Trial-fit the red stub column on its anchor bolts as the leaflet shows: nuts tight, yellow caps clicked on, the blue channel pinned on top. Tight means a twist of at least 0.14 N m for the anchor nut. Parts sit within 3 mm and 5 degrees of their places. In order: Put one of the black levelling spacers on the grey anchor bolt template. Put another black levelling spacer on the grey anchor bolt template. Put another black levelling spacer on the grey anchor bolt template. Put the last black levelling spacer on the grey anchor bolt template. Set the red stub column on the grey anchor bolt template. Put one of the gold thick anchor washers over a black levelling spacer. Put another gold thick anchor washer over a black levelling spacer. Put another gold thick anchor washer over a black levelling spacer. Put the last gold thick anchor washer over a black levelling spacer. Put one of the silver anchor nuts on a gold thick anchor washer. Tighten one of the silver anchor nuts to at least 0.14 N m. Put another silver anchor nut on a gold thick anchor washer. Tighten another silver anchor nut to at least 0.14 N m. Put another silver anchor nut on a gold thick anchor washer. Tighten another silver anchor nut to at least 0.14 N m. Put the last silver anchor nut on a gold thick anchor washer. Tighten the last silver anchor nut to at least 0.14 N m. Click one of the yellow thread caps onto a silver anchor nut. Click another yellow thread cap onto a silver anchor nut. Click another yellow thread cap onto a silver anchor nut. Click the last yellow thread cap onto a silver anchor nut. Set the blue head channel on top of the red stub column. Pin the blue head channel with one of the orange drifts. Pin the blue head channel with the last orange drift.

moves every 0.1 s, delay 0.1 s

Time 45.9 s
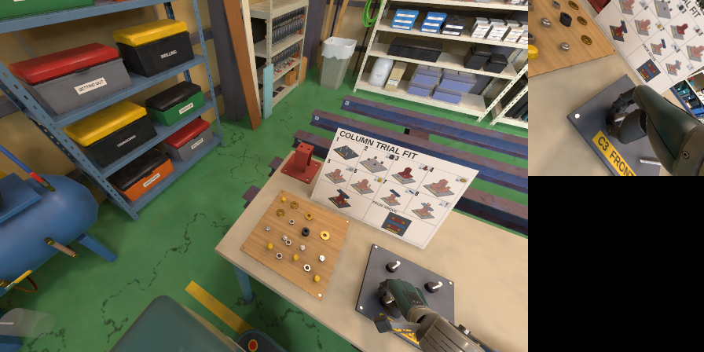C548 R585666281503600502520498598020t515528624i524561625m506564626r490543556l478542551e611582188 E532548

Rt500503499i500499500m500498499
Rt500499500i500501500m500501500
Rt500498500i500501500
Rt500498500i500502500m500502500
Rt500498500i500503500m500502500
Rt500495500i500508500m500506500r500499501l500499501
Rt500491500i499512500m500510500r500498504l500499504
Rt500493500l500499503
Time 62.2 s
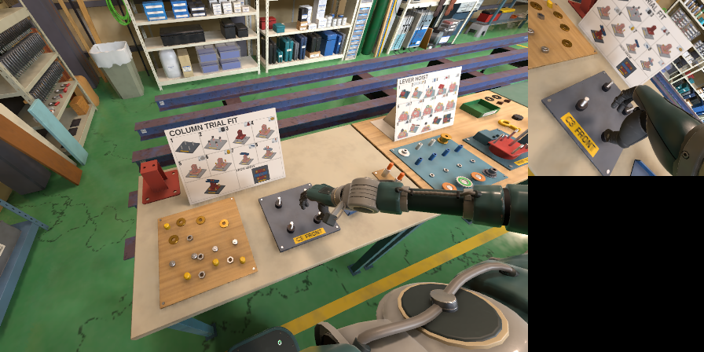C549 R538647338498600501436498576044t515518624i524577626m507576625r490540566l479539559e613557279 E480549

B499554500
R500500498 B499559501
B500563501
B500566501
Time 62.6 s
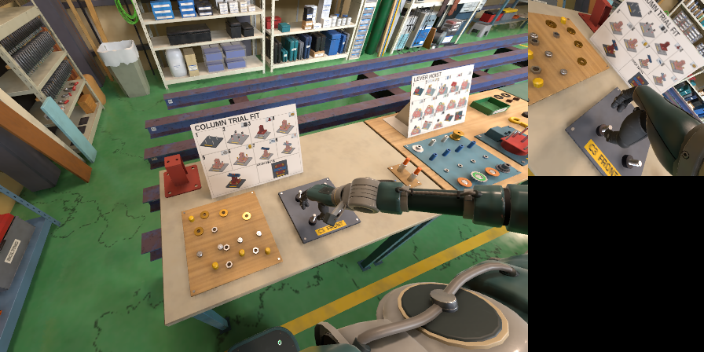C549 R539647339498600501436498576044t515518624i524577626m507576625r490540566l479539559e614557279 E480549

B500568501
B499570501
B500571501
B500571501
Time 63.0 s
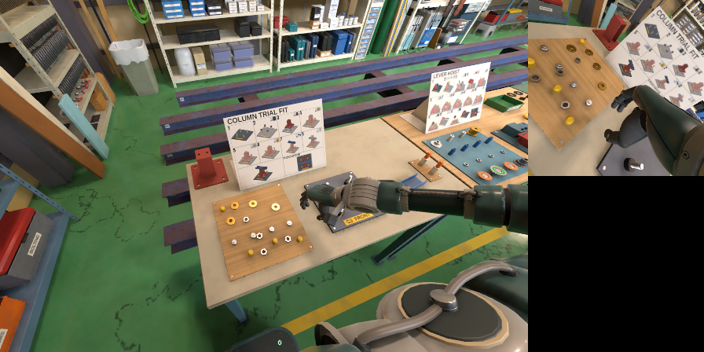C549 R539647339498600501436498576044t515518624i524577626m507576625r490540566l479539559e614557279 E480549

B500570501
B499568501
B499565501
B500561500
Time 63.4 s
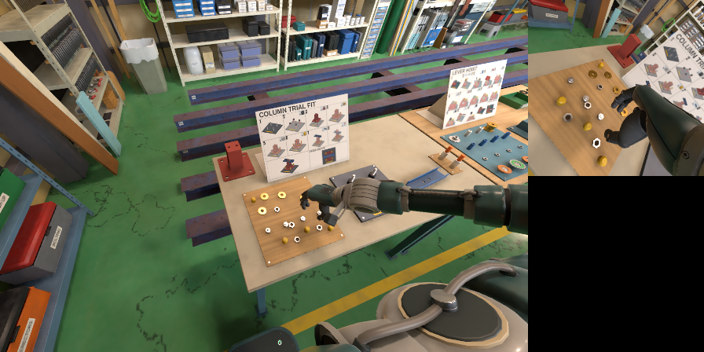C549 R539647339498600501436498576044t515518624i524577626m507576625r490540566l479539559e615557280 E480549

B500556500
B500551501
B500545501
B500538501
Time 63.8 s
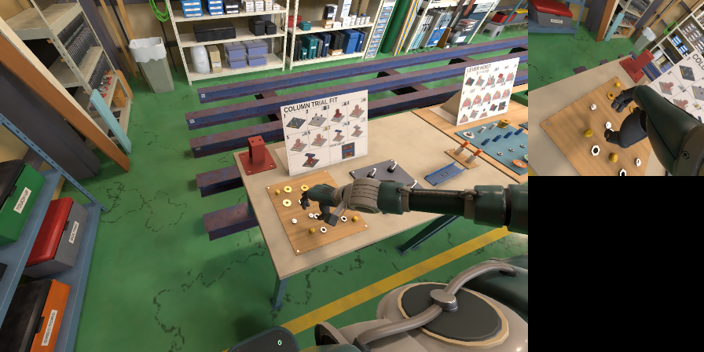C549 R540647339498600501436498576044t515518624i524577626m507576625r490540566l479539559e615557280 E480549

B500531500
B500524500
B500516500
B499508500
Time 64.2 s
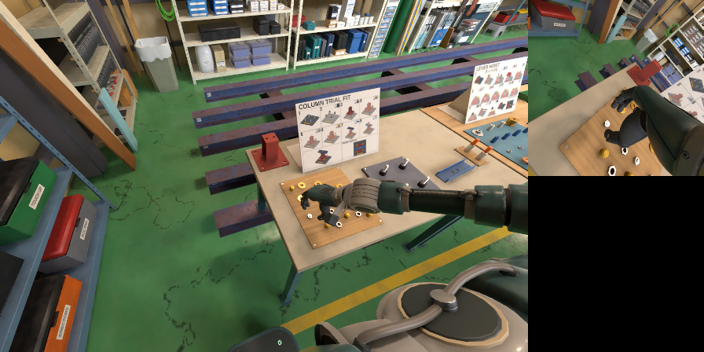C549 R540647339498600501436498576044t515518624i524577626m507576625r490540566l479539559e615556280 E480549

B503504500
B512505500
B524510500
B534515501
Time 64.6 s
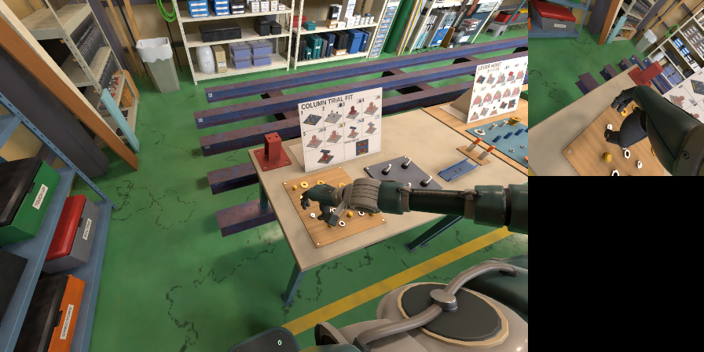C549 R539647339497600501436497577044t515518624i524577626m507576625r490540566l479539559e613557281 E480549

B543519501
B548521501
B550522500
B549522500
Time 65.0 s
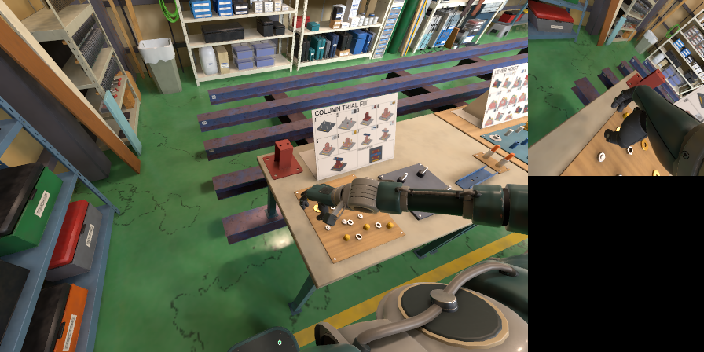C549 R539647339498600501436498576044t515518624i524577626m507576625r490540566l479539559e614557280 E480549

B545520500
B538517500
B529513500
B518508500
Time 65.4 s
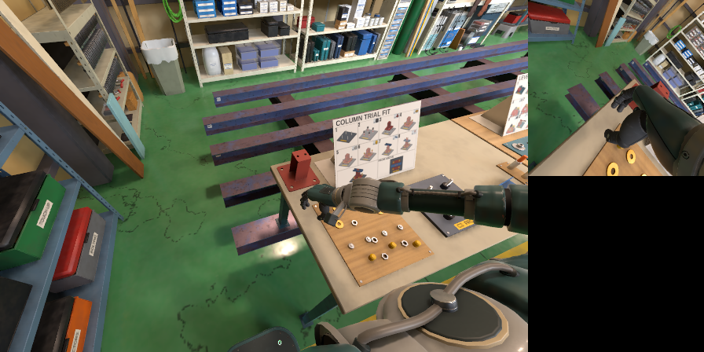C549 R540647338498600501436498576044t515518624i524577626m507576625r490540566l479539559e615556279 E480549

B507503500
hold
hold
hold
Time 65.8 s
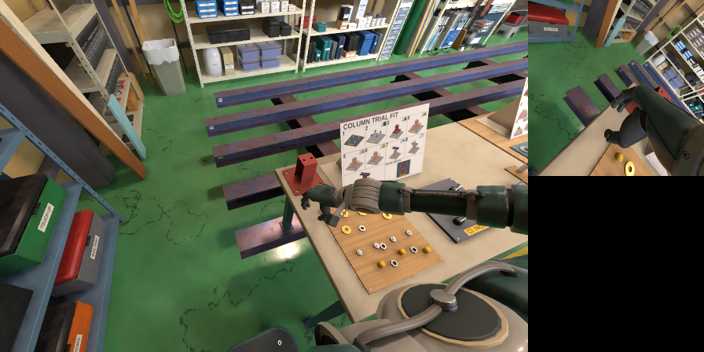C549 R540647338498600501436498576044t515518624i524577626m507576625r490540566l479539559e615556278 E480549

hold
hold
hold
hold
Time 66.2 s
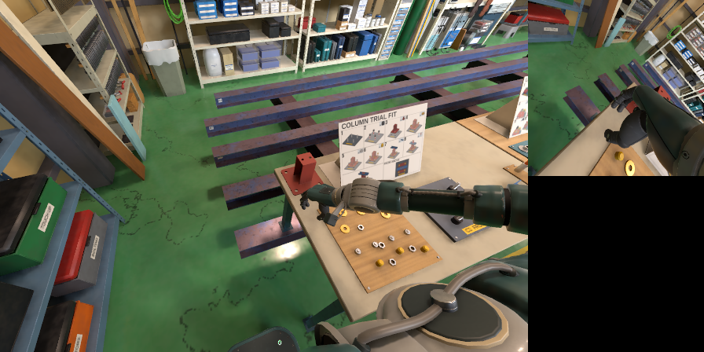C549 R539647339498600501436498576044t515518624i524577626m507576625r490540566l479539559e614557280 E480549

hold
R499491508500508500500t500494500i500505500m499506500
R499483517500515500500t500489500i500511500m499511500
R499483521500518500500t500484500i500515500m500516500
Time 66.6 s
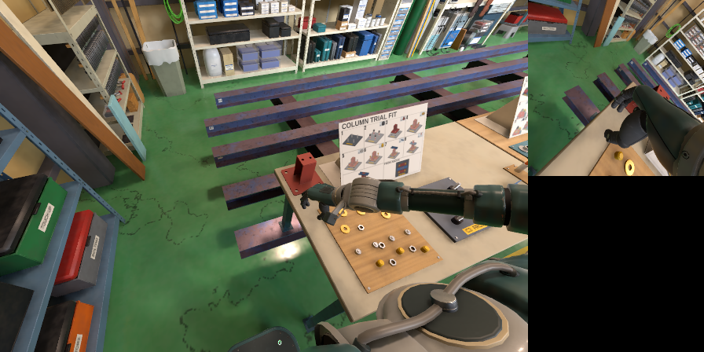C549 R539646340498600501439498579046t515516624i524578626m507577625r490540566l479539559e614557280 E480549

R500488520500519499500t500487500i500513499m500513500
R500491519500519499500
R500492518500518500500
R499494516500518500500
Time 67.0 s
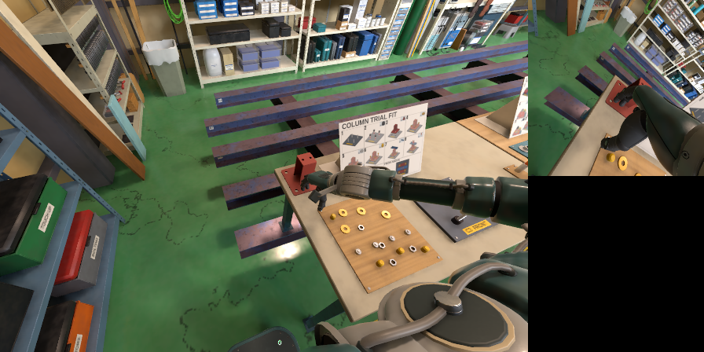C549 R539640350499600501463499593078t515500624i524594625m506594625r490540566l479539559e613559283 E480549

R499494516501519499500
R499494516501519499500
R500494515500518500500
R500495515500518500500
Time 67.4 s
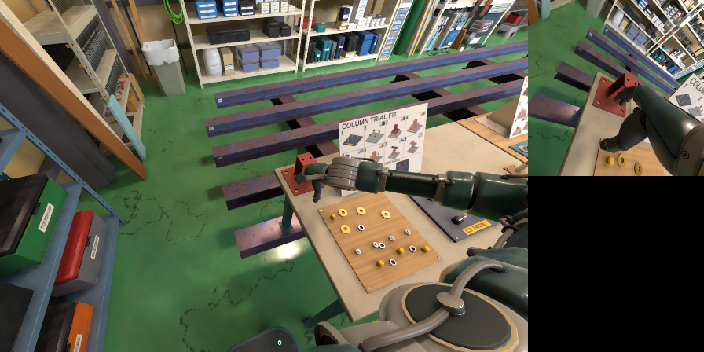C549 R540638357499600502491498600080t515499624i524595625m506594625r490540566l479539559e609564288 E480549

R500495515500518499500
R499495515500519499500
R499496514500519500500
R499496514500518500500
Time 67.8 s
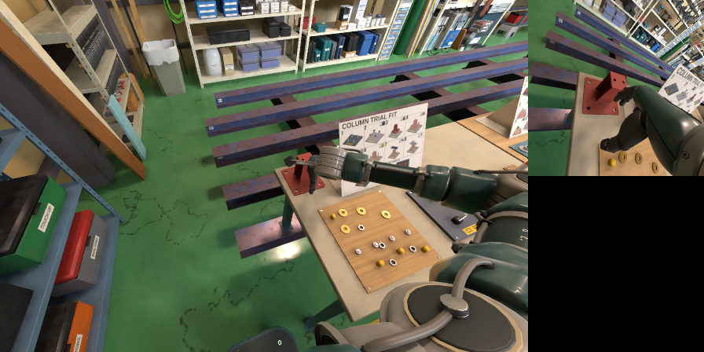C549 R540636364500600501519499598080t515499624i524595625m506594625r490540566l479539559e604570294 E480549

R500496515500518499500
R500496515500518499500e483508517
R499497515500518500500e483505517
R499496515500519500500e482507516
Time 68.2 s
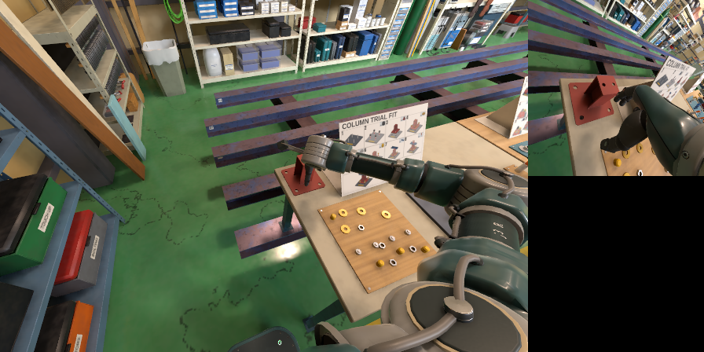C549 R540635371500600501545499589080t515499624i524595625m506594625r490540566l479539559e598574301 E480549

R500496515500519499500
R500497516500518499500
R500497517500518500500
R500498518500518500500
